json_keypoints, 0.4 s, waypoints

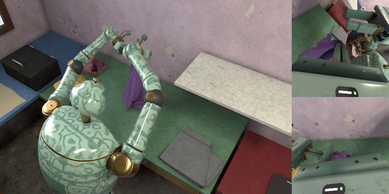R 670 94 385, 77 21 -60, 27 -96 1, 44. L 638 160 335, -8 -92 -39, -82 -17 55, 4. Base. Camera -279 -676 1296, 54 44 -72, 63 -78 0
{"right": {"points": [577.7, 69.2, 456.9, 661.7, 125.2, 384.5, 678.8, 63.1, 385.0]}, "left": {"points": [647.1, 269.7, 382.4, 628.1, 157.8, 341.5, 647.6, 161.7, 328.6]}, "base": [0.0, 0.0, 0.000]}

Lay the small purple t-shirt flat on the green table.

{"right": {"points": [531.5, -7.8, 453.0, 613.1, 63.0, 390.2, 639.5, -1.3, 390.4]}, "left": {"points": [635.7, 311.8, 411.6, 624.9, 200.1, 367.6, 644.3, 205.1, 356.1]}}
